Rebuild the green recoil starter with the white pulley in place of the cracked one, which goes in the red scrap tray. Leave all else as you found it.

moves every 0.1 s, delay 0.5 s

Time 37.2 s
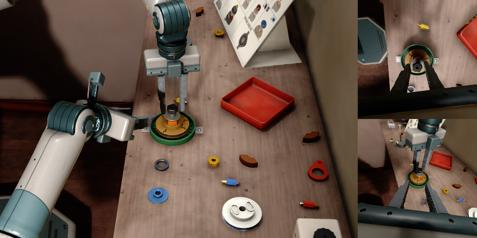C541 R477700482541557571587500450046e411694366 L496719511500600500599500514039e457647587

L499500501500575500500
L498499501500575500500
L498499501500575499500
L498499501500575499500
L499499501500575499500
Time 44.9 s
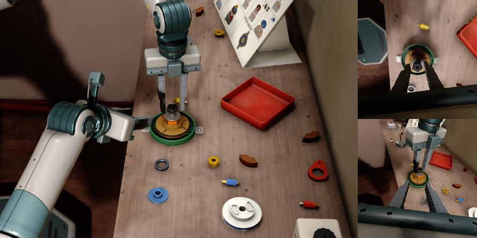C541 R477700482541557571587500450046e411694366 L496718511500600500599500512039e457647587

L499499500500575499500
L499500501500575500500
L499500501500575500500
L499499501500575500500
L498499501500575500500
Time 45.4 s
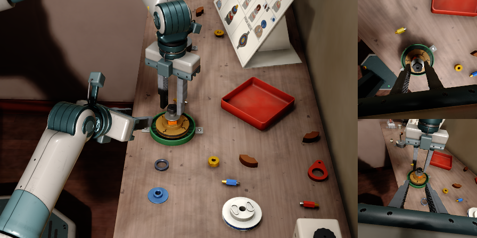C541 R477700482541557571587500450046e411694366 L496719511500600500579500439039e458651588

L499499501500575500500
L499499501500575500500
L499499500500575500500
L499499500500575500500
L499500501500575500500
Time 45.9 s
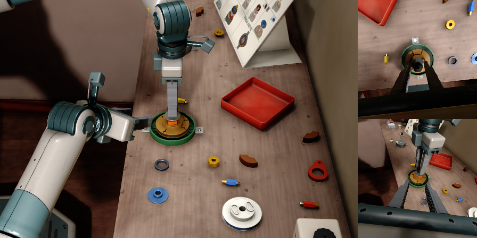C541 R477700482541557571587500450046e411694366 L496719511500600500477500403039e459656588

L499500501499575500500
L499499501499576500500
L499499501500576500500
L499499501500575500500
L499500500500575500500
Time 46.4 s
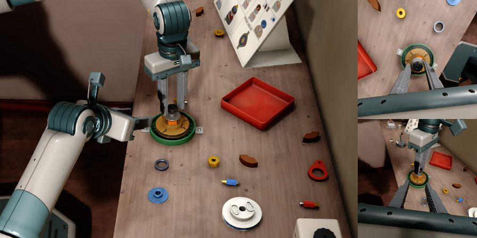C541 R477700482541557571587500450046e411694366 L496719511500600500408500461039e460658588

L499499501500575500500
L498499501500575500500
L498499501500575499500
L499499501500575500500
L499500501500575500500
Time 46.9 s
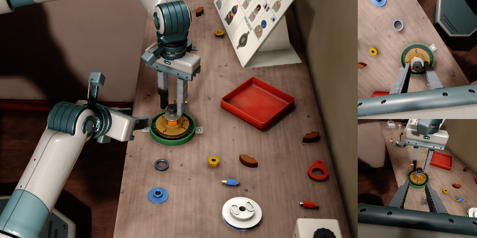C541 R477700482541557571587500450046e411694366 L496719511500600500421500561039e460661588

L499500501500575500500
L499500501500575500500
L499499501500563499500
L499499501500541500500
hold
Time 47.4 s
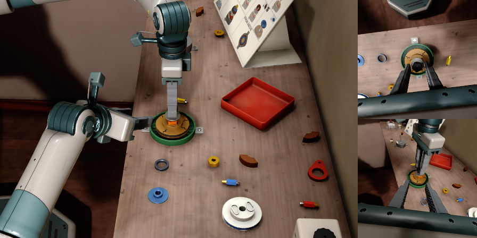C541 R477700482541557571587500450046e411694366 L496719511500600500523500597039e460663587

hold
L499499501500501500461
hold
hold
hold
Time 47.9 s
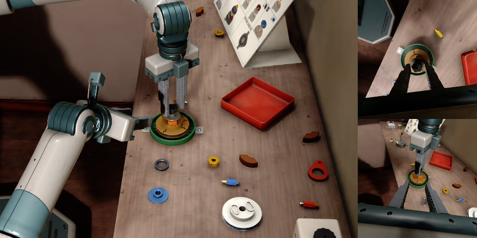C541 R477700482541557571587500450046e411694366 L496719511500600500583500556039e460664587

L500499501500500499500
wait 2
L500498501500477499500
L500498501500453499500
L500498501500434499500
L499498501500427500500
L499498502500425500500
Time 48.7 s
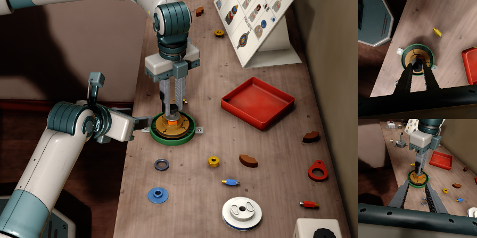C541 R477700482541557571587500450046e411694366 L496719511499600500585500553028e460664587

L499499502500424500500
L499499501500425500500
L499499501500425500500
L499498501500425500500
L499498501500425500500
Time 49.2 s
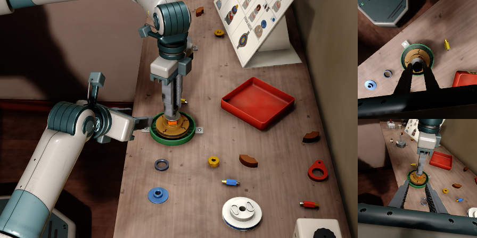C541 R477700482541557571587500450046e411694366 L496719511500600500541500591028e460663587

L499498501500424499500e499492499
L499498501500424499500
L499498501500425499500
L499498501500425500500
L499499501500425500500
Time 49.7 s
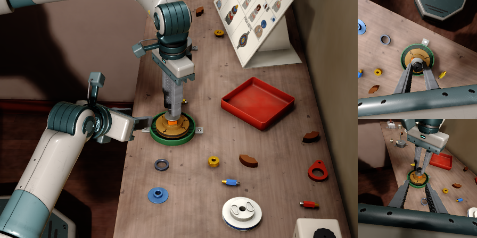C541 R477700482541557571587500450046e411694366 L496719511500600500434500575028e460662587

L499499501500425500500
L499498501500425500500
L499498501500425500500
L499498501500424500500
L499499501500425500500
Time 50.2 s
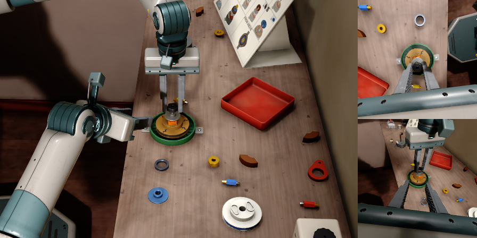C541 R477700482541557571587500450046e411694366 L496719511500600500402500480028e460659588

L499499501500425499500
L499499501500425499500
L499498501500425500500
L499498501500424500500
L499498501500425500500
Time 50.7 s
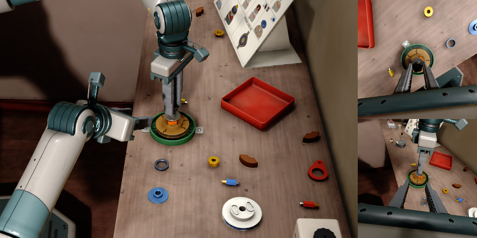C541 R477700482541557571587500450046e411694366 L496719511499600500459500409028e459656588

L499498501500425500500
L498498501500425500500
L498499501500428500500e497488497
L499499500500448500500
L499499501500470500500
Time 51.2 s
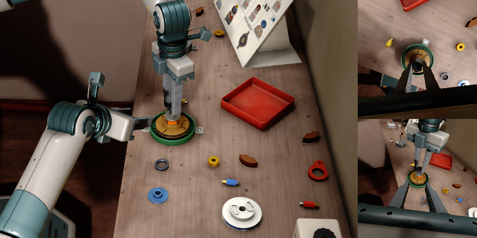C541 R477700482541557571587500450046e411694366 L496718511500600500558500419028e459653588

hold
L499499501
hold
hold
L499491501500503500500
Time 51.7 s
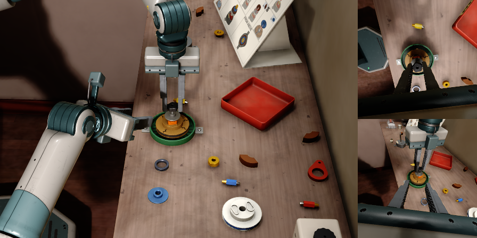C541 R477700482541557571587500450046e411694366 L496718511500600500600500508028e457648587

L499484502500507500500
L499476506500511500500
R499499502500500500483 L498475513500514500500
R503502507 L498478528500517500500
R508506515 L498484542500519500500
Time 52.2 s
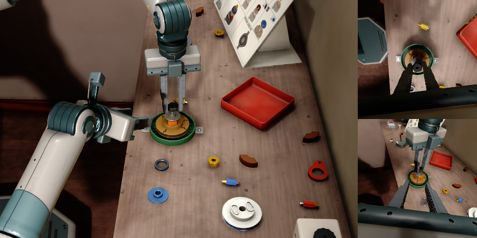C541 R477700482541557571587500450046e411694366 L496718511500600500599500514028e457648587

R515512527e530517521 L498488554500521500500
R521518537 L498490560500523500500
R527523545 L498491562500524500500
R530525550499499500500 L497491562500524500500
R530525550 L497492559500523500500
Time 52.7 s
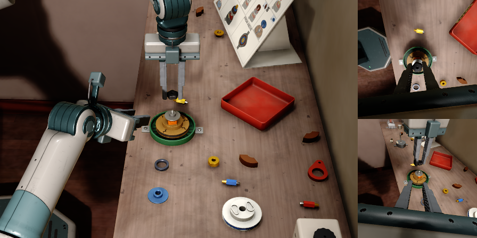C541 R478700482541557571587500450029e412694366 L496710516500600500600500497028e456644590

R527523546 L497492555500521500500
R522518538 L497493545500517500500
R516513528500501499500 L498494534501513500500
R509507516 L498496521
R504503507 L499498510
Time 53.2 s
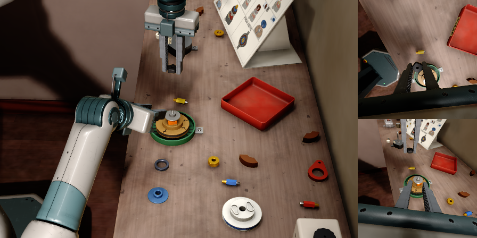C541 R488708498540557571587501451029e427703378 L496706539500600500594500466028e452644610

hold
hold
hold
R500504503
R501510505
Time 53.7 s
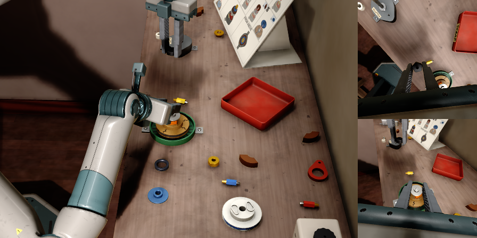C541 R496715511540558571587500451029e438712392 L496704555500600500585500447028e447645624

R502513506
R501513505
R500511504
R500509502
hold
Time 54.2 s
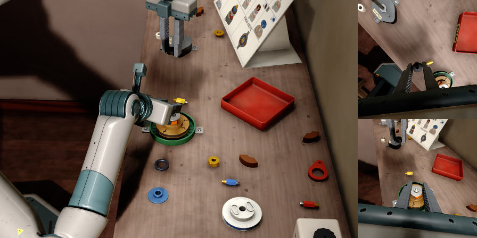C541 R496716511541557571587500451029e439712392 L496704555500600500585500447028e447645624

R499502501
hold
hold
hold
R499500500500500500471
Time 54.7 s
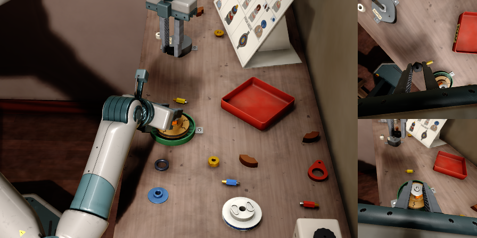C541 R497721513541557571587500451029e438715393 L496704555500600500585500447028e447645624

R499498500
hold
hold
hold
hold
hold
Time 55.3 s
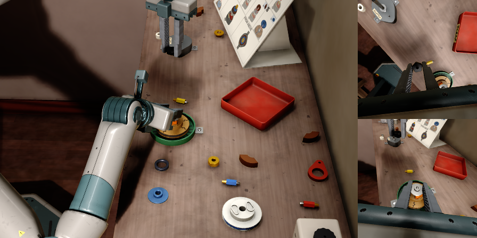C541 R497721513541557571587500451020e438716393 L496704555500600500585500447028e447645624

R499498500
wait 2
R499490501
R499482501
R499474500
R500473496
R503478485
R507486470e488484480
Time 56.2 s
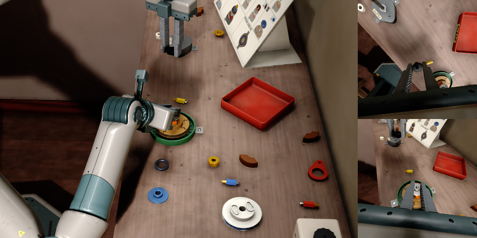C541 R497720512541557571587500451016e438715393 L496704555500600500585500447028e447645624

R511494453
R514499441
R516502433
R517505431
R516513434
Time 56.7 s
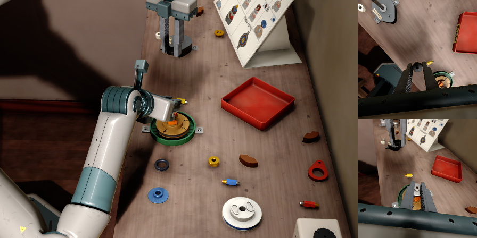C541 R498712510541557571587500451016e439710391 L496704555500600500585500447028e447645624

R515524441
R510537458
R506546476
R501545491
R500537498
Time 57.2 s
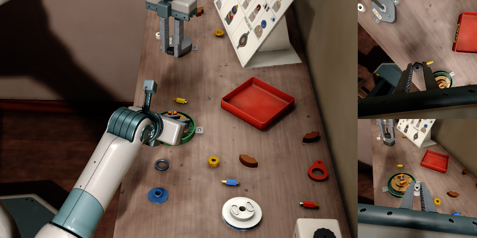C541 R504712486540557572587500451016e424705376 L496704555500600500585500447028e447645624

R499525500
R499516500
hold
hold
R499500501
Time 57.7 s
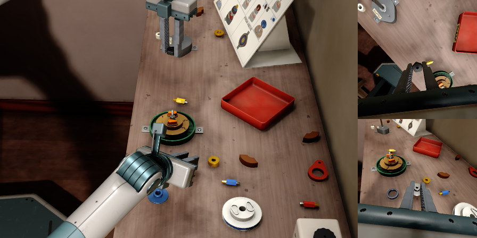C541 R507726472541557572587500451016e415707372 L496704555500600500585500447028e447645624

hold
hold
hold
R499498501500500500518
R499497501
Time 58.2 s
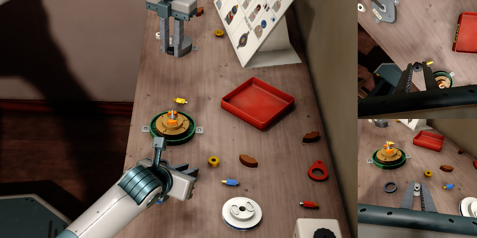C541 R507733472541557571587500451016e414710372 L496704555500600500585500447028e447645624

hold
hold
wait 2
R498491501499499500500
R498482501499497500500
R498467502500495500500
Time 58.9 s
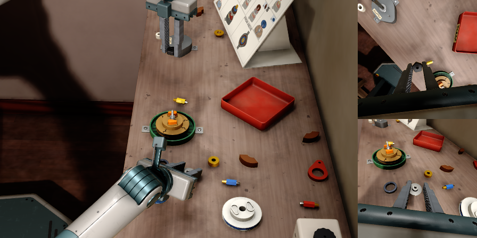C541 R507733472541557571587500450034e414710372 L496704555500600500585500447028e447645624

R497457504500494500500
R494453516500491500500
R490456531500490500538
R486469548500489500500
R484483559500489500500
R482495565500489500500e537508533
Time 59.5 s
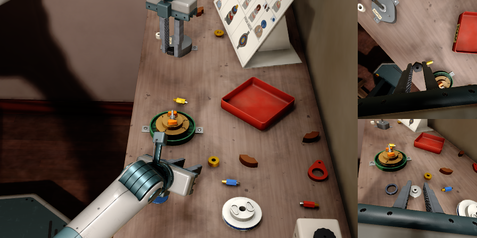C541 R507729472539557572588500453034e415708372 L496704555500600500585500447028e447645624

R481500567500490500500
R482504565500490500500
R482508561500490500500
R486518546500491500500
R490526530500492500500
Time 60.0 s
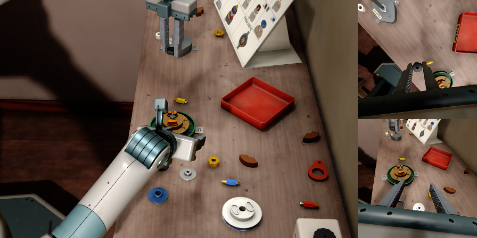C541 R504714484529557577593500464072e426706379 L496704555500600500585500447028e447645624

R495528514
R497523505500497500500
R498518501
R498515500
R499510500
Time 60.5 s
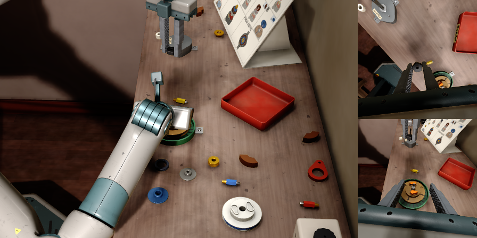C541 R497718510517558580598500479072e440712394 L496704555500600500585500447028e447645624

hold
hold
R499499501500500500460
R499499501500500500460
R499499501500500500460
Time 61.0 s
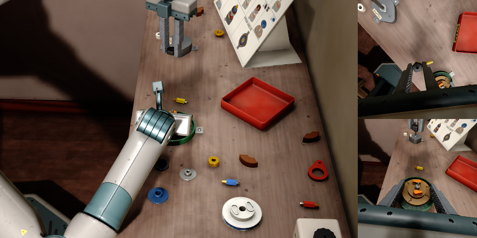C541 R496726513514558581599500483072e439716395 L496704555500600500585500447028e447645624

R499499501500500500490
R499499501500500500490
R499499501500500500490
hold
hold
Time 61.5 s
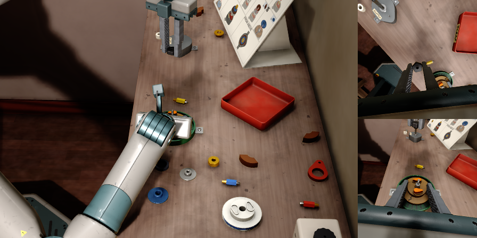C541 R496728512514558580598500483053e438717395 L496704555500600500585500447028e447645624

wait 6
R499491501
R499481501
R499469501
R499462501
R499458501
R502458502
R515466507500505500500
R531476513500511500500
R548487521500518499500
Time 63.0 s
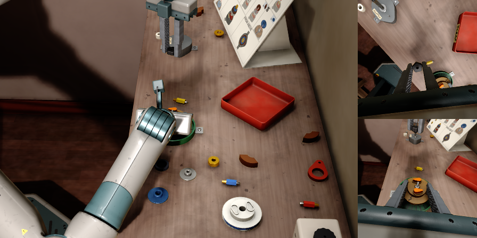C541 R496722513514558580598501483053e440713395 L496704555500600500585500447028e447645624

R559495525500522499500
R566500528500525499500
R569502528500526499500
R570503528500526499500
R569502527500526499500
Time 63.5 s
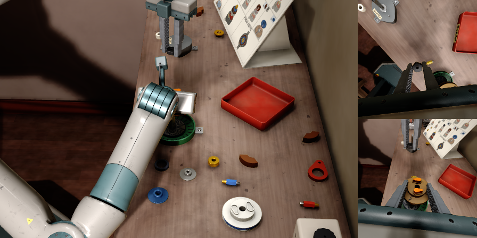C541 R500709514517558580598501479053e446708398 L496704555500600500585500447028e447645624

R569504526500526499500
R566506525500526499500
R558514521500526499500
R548521516500526498500
R532525510500522498500
